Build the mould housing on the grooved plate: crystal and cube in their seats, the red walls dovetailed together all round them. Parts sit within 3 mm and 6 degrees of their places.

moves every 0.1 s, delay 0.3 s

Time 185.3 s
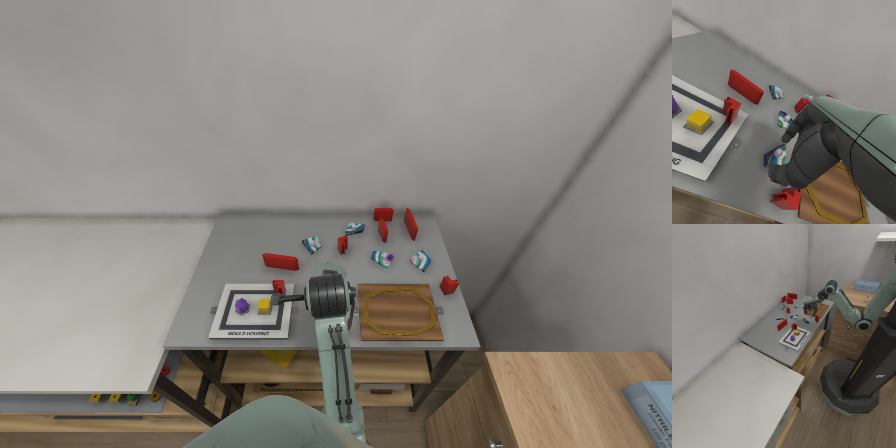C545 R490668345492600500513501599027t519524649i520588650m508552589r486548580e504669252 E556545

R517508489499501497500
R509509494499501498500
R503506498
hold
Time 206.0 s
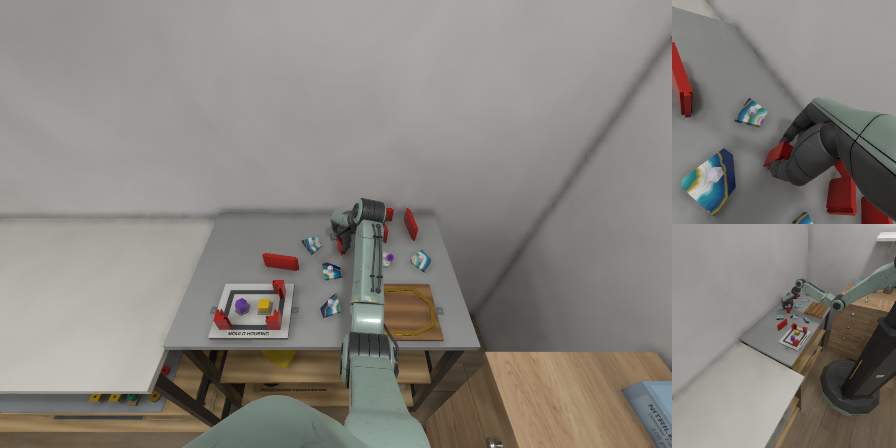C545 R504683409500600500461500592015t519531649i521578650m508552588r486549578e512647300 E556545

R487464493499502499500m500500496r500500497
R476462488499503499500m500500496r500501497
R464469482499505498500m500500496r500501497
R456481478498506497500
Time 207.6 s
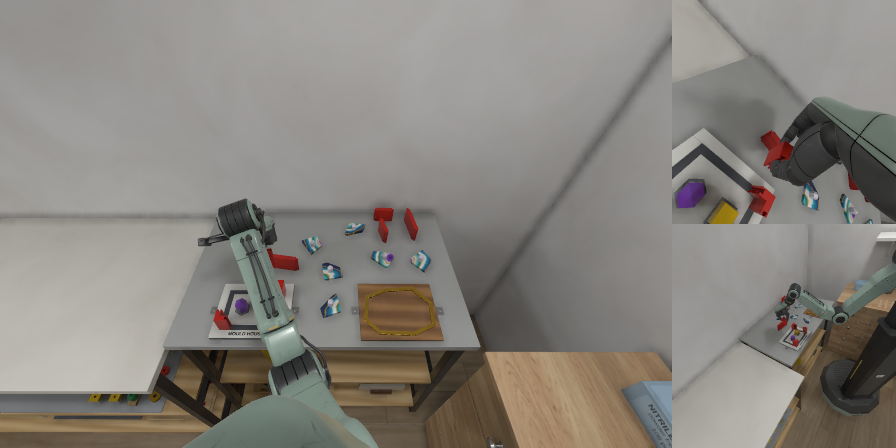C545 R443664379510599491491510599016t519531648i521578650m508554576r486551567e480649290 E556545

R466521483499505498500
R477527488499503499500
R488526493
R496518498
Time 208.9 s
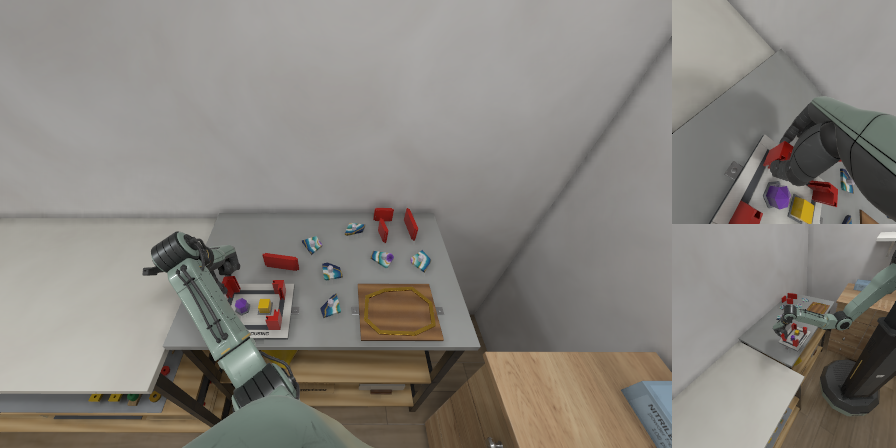C545 R418678367513598485504514599016t519531648i521578650m508554576r486551567e465648284 E556545

R496499501
R497499501
R499500501501500501500
R504501498506500506500
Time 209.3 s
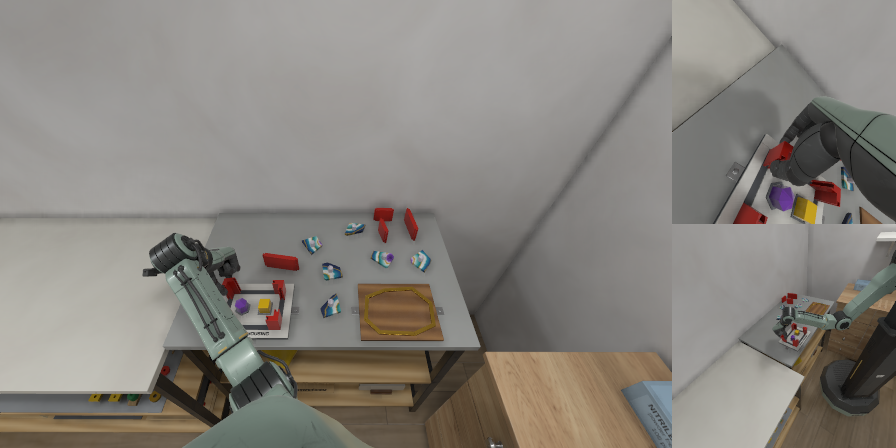C545 R418680367515598485505515599016t519531648i521578650m508554576r486551567e464647284 E556545

R507502494510500510500
R508502494509500509500
R506502496506500506500
R502502498503500503500
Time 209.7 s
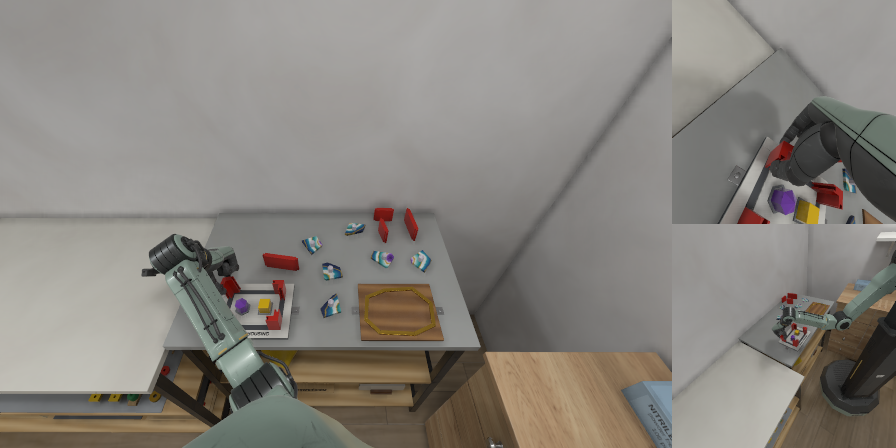C545 R417680367511599488505511599016t519531648i521578650m508554576r486551567e466649282 E556545

hold
hold
hold
Rt501509498i501493498
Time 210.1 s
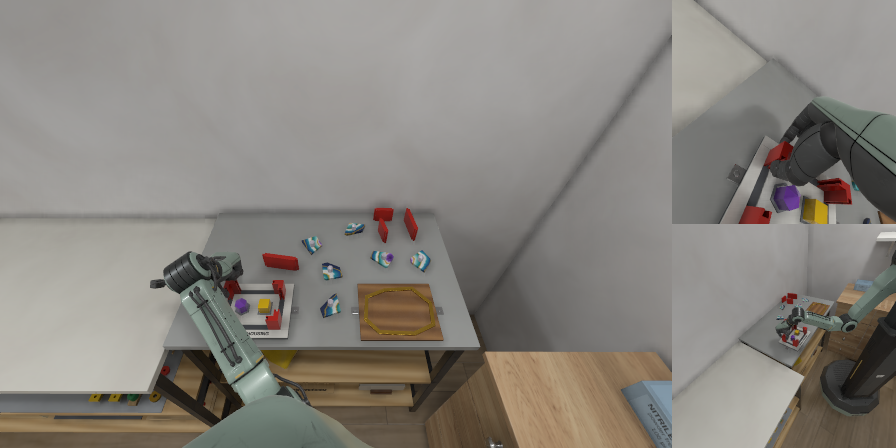C545 R419681366502600498504501600016t519531648i521578650m508554576r486551567e472655275 E556545

R500500500500501500500t500503500i500497500
Rt500499500i500501500
hold
Rt500499500
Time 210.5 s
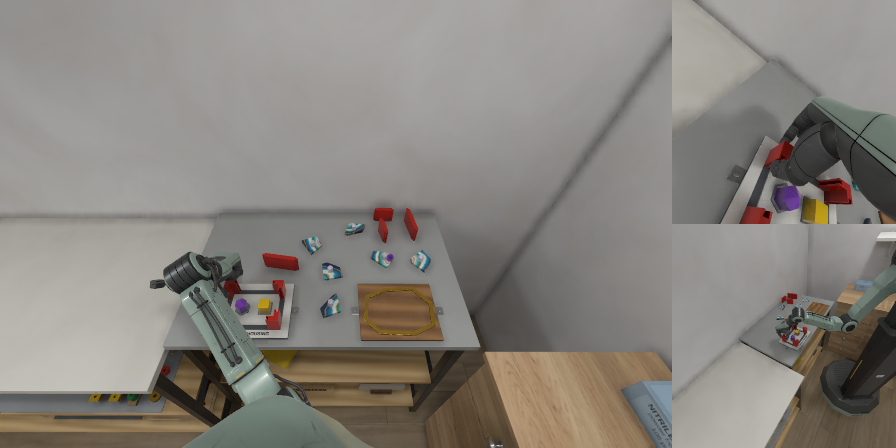C545 R419681366502600498504502600016t519531648i520578650m508554576r486551567e472655275 E556545

R500498500t500499500i500501500
R500488500t500497500i499503500
R500476500t500493500i499507500m500499504r500499504
R500471500500499500500t500495500m500500507r500498507
R500474500t501498500i500505500m500500507r500498509
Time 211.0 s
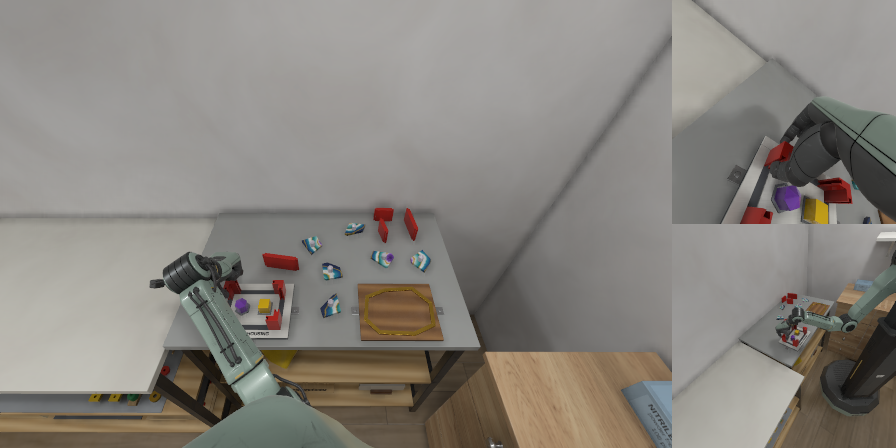C545 R419681366502600498505502600019t519529649i520580650m508554576r486551567e472655275 E556545

R500485500i500502500m500500507r500499507
R500495500m500499506r500499505
Rm500499505r500500503
hold
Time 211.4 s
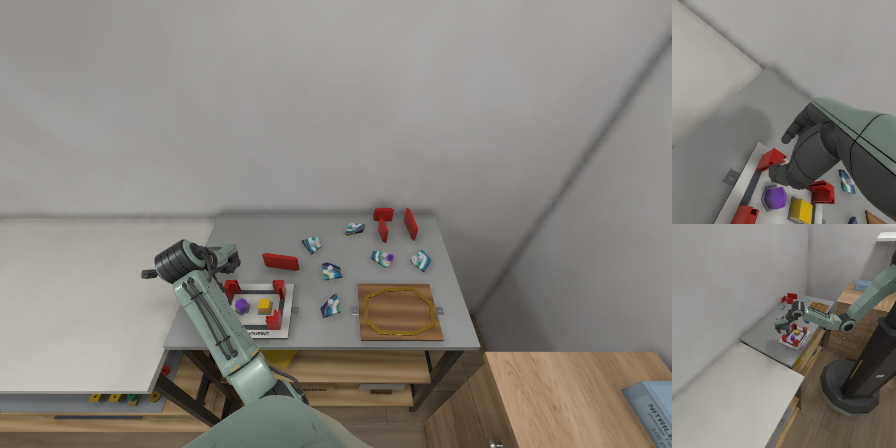C545 R419670366502600499504501600027t519524649i519587650m508554582r486549574e470653278 E556545

hold
Rt500496501i501506501m499500505
Rt500485502i502514502m498506527
Rt500473501i506528501m498532551
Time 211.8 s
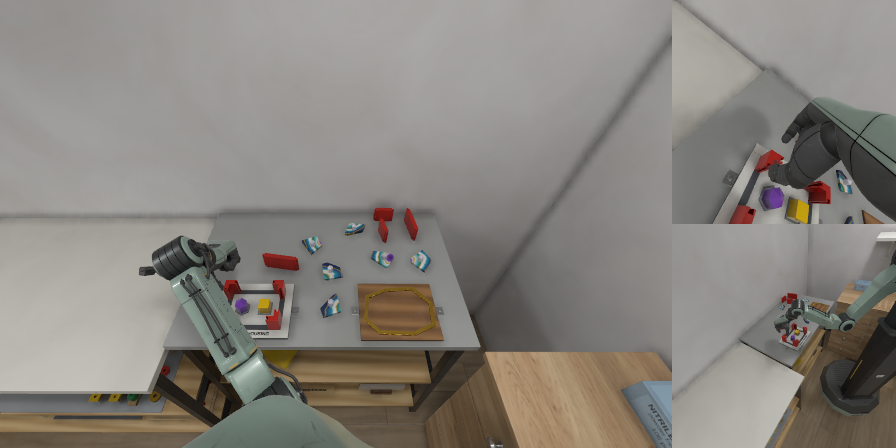C545 R419669366502600498504502600027t520524649i520588650m508552589r486549579e469652279 E556545

Rt500472499i506529499m500556551
Rt500477496i505517498m502565531
Rt500488497i506510498m502540509
Rm501522501
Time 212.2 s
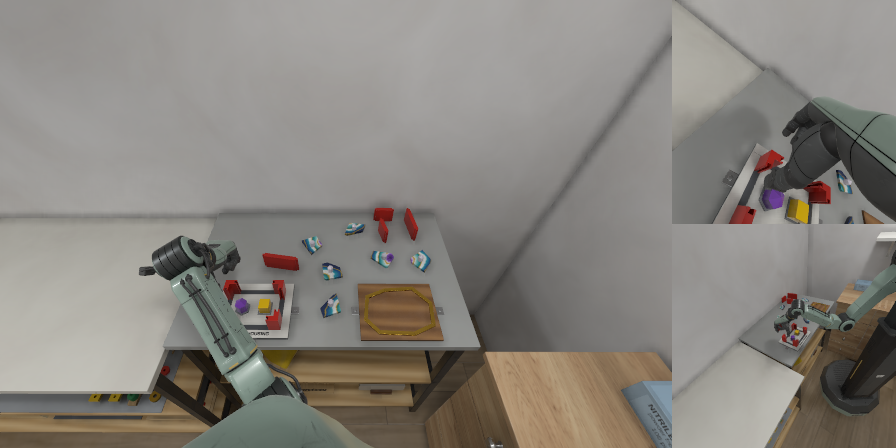C545 R419669366502600498504502600066t520504651i524610652m507568631r486549579e469652279 E556545

Rm500508500
hold
hold
R513500506501504501500t500507501i500498500m500498500
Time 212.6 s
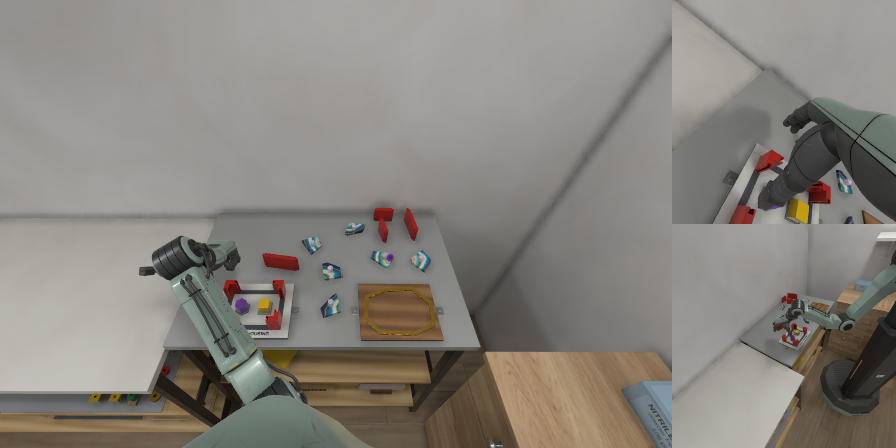C545 R419669366502600498504502600115t519487647i530625649m508624650r486549579e469652279 E556545

R528500512501508502500t500510501i500495501m500494500
R540499517502510503500t500512501i500493500m500491500
R547499520503512503500t500511500i500494499m500490500
R551500521503514502500t500511500i500494498m500490500
